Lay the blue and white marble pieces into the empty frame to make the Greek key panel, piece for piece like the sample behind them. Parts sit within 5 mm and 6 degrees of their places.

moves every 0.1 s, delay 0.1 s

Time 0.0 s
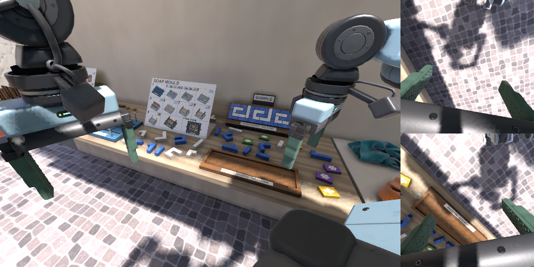C531 R556559321499600499421499438110e623508284 L459550298500600499421499439110e413507237 E462531

hold
B502500497
B506499491
B512498482
B519497472
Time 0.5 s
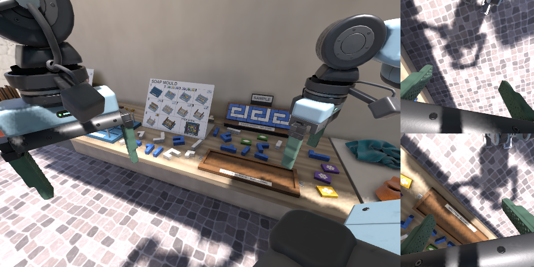C531 R556559321499600500421499439110e623508285 L459550298500600500421500439110e413507236 E462531

B525495462
B530494454
B534493447
B539492440
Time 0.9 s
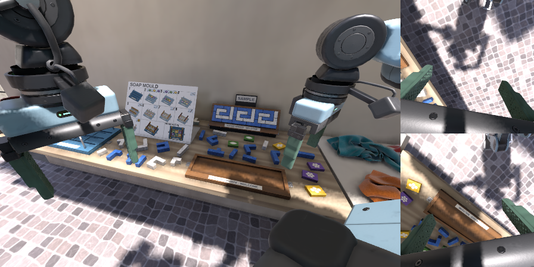C531 R556559321499600499421499439110e623508285 L459550298500600499421499439110e414507233 E462531

B543491434
B546491429
B550490424
B551489422
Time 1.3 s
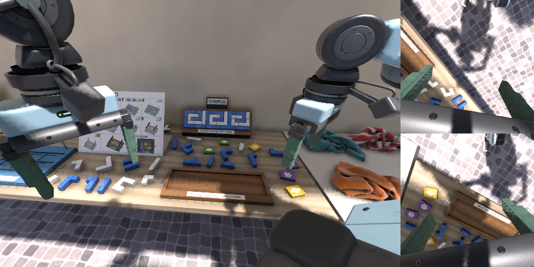C531 R556559321499600499421499439110e623508285 L459550298500600499421499439110e414507231 E462531

B552488420
B553488418
B553488418
B552488421
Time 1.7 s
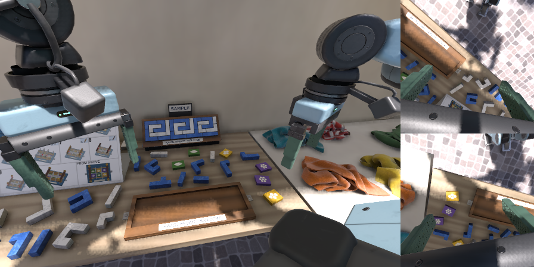C531 R556559321499600499421499438110e623508285 L459550298500600499421499439110e414507231 E462531

B550488423
B548489426
B545490429
B541492436
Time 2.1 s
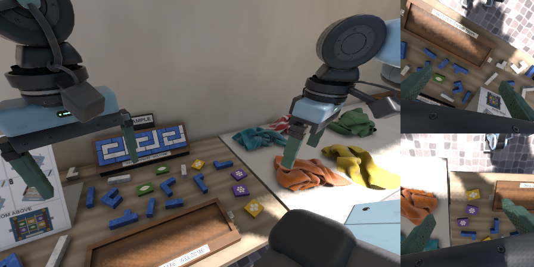C531 R556559321499600499421499438110e623508285 L459550298500600499421499439110e414507231 E462531

B538493442
B534494449
B528495457
B522496466
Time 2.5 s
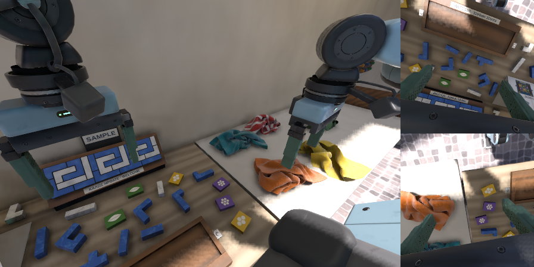C531 R556559321499600499421499439110e623508284 L459550298500600499421499439110e414507233 E462531

B516497474
B510498484
B505499493
hold
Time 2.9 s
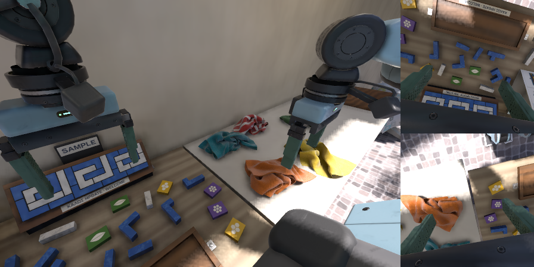C531 R556559321499600499421499438110e623508284 L459550298500600499421499439110e413507236 E462531

hold
E501501
E516508
E545522
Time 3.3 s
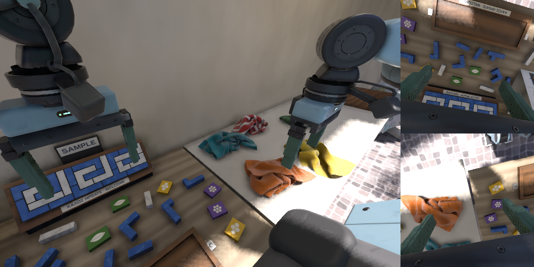C531 R556559321499600499421499439110e624508284 L459550298500600499420499440110e413507237 E462531

E579539
E605552
E614556
E604551
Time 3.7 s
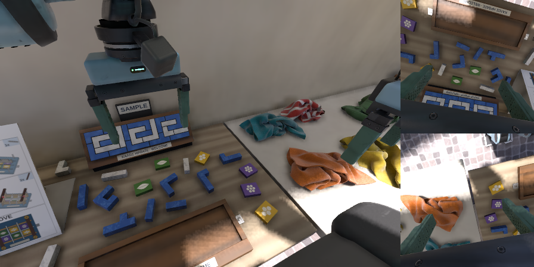C541 R583555299499600500405499468110e635504242 L484546309500600499405499469110e421503266 E481541

E576537
hold
hold
hold
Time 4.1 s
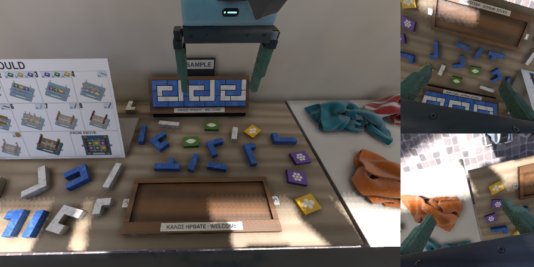C549 R601552271499600500400499499110e632501200 L510543311499600500400499500110e436500290 E499550

hold
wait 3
E508501
E531505
E560509
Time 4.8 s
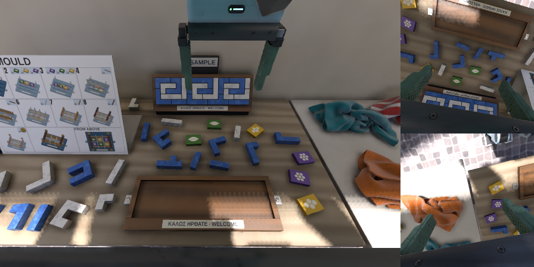C550 R602552269499600500400499501110e632501198 L511543311499600500400499502110e437500291 E500550

E578511
E573510
E548507
hold
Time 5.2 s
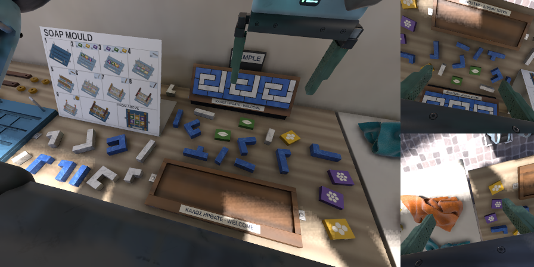C552 R608551241499600500404499528110e618500164 L533542306499600500404499529110e456499307 E516552

hold
hold
hold
hold
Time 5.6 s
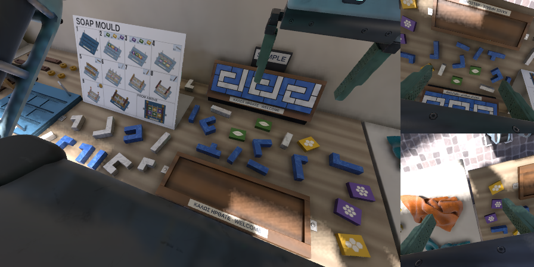C553 R609551232499600500407499536110e612500154 L539542303499600500407499537110e463499310 E521553

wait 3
R502501501501501501500
R504502502502502503500e506511498
R506503504503503504500e510517498
R508505505504503504500e512520499
R509507506505504505500e513524499
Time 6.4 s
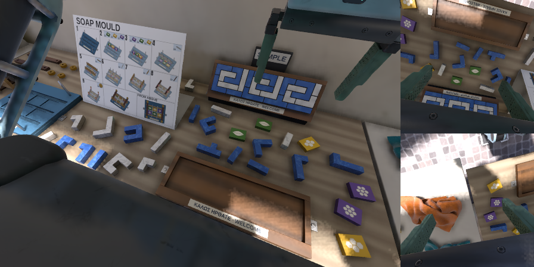C553 R610552233496600503408495538110e614504154 L539542303499600500407499537110e463499310 E521553

R509508509505504507500e516528502
R509509512505504507500e517531506
R509511515504504508500e518532509
R508513518504503508500e520537514
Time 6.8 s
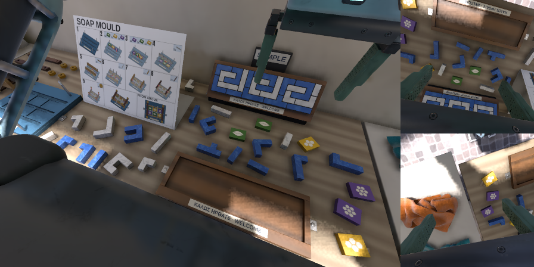C553 R614555237487599511411483543110e621516155 L539542303499600500407500537110e463499310 E521553

R506514522504502508500e520537520
R503515526503501508500e519534525
R500514530501500507500e519531533
R497513534500500506500e517529538
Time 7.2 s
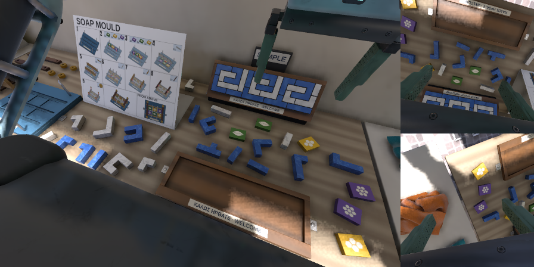C553 R617561246475595517416470544110e629531163 L539542303499600500407499537110e463499310 E521553

R494512537499499505500e516526542
R491510538499497503500e513520546
R488507539498496501500e509511548
R485505540497496499500e506505551
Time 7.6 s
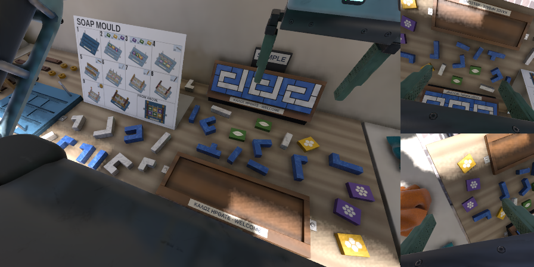C553 R614567262467593515417464543110e636543181 L539542303499600500407499537110e463499310 E521553

R484501539497497497500e503500549
R483499537497497495500e499495550
R483497534497496493500e496489548
R484495531497496491500e494485543
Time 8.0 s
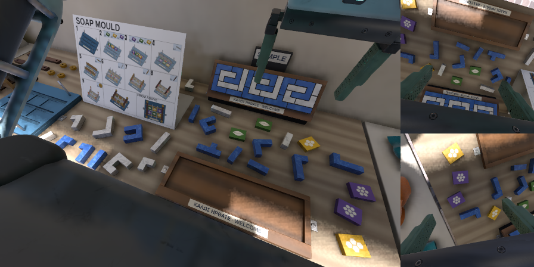C553 R607567278471595508413470540110e637543203 L539542303499600500407499537110e463499310 E521553

R485495528497498491500e492485540
R486492526498498490500e490482536
R488491522498499490500e489480531
R490492518498499491500e490482524
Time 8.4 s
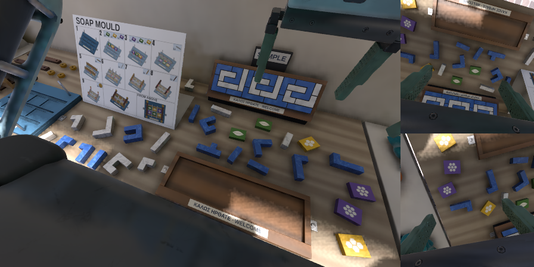C553 R601565291484599502408484537110e634536221 L539542303499600500407499537110e463499310 E521553

R492493515499499492500e491485519
R494494512500500493500e492487515
R495495508500500495500
R496496505500500496500
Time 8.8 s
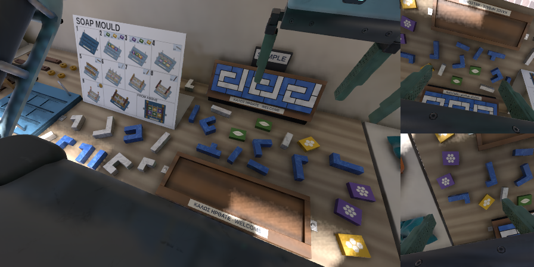C553 R597562298496600500407497536110e630529230 L539542303499600500407499537110e463499310 E521553

R499498503
hold
hold
hold
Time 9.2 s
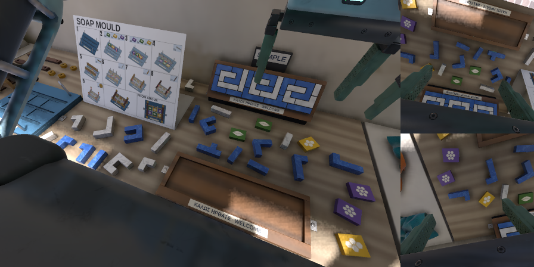C553 R596561299500600500407500536110e629528232 L539542303499600500407499537110e463499310 E521553

L496506505500498500480
L492513511500494501500
L486524519501488502500
L480533527502482503500
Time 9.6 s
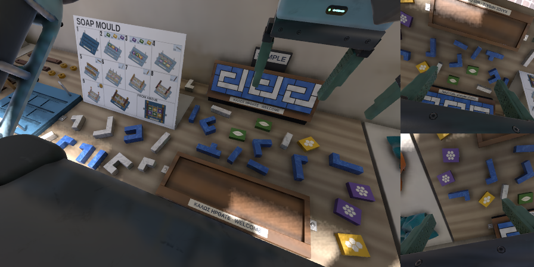C553 R596561299500600500407500536110e629528232 L536546306498600500405498531090e461501312 E521553

L475540532502475503500
L474542534503470504500
L473543535504467504500e484511509
L473543535505465504500e486509507
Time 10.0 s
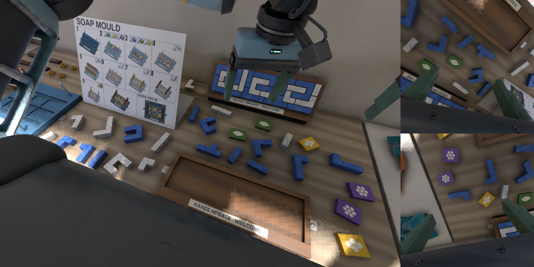C553 R596561299500600500407500536110e629528232 L526564320492600502401493492090e453506317 E521553

L473542535506463504500
L473543535506463504500
L474542535507464504500
L473543535508465504500
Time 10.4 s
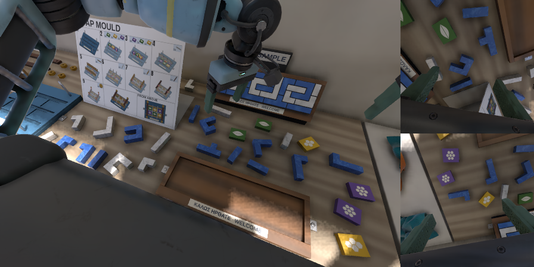C553 R596561299500600500407500536110e629528232 L514582335484599505420490440090e448512321 E521553

L473539536508468503500
L472535536508472502500e494514505
L473527534507478501500
L476518531505484501500
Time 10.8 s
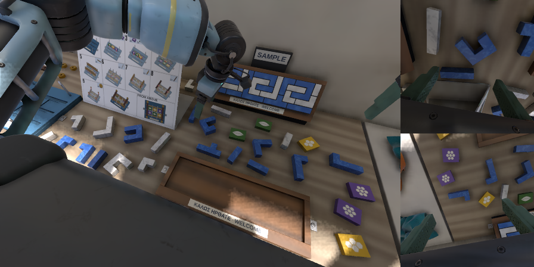C553 R596561299500600500407500536110e629528232 L502599351477597507455496411090e446519323 E521553

L483510523503490501500
L490504515502494501500
L495501507
hold
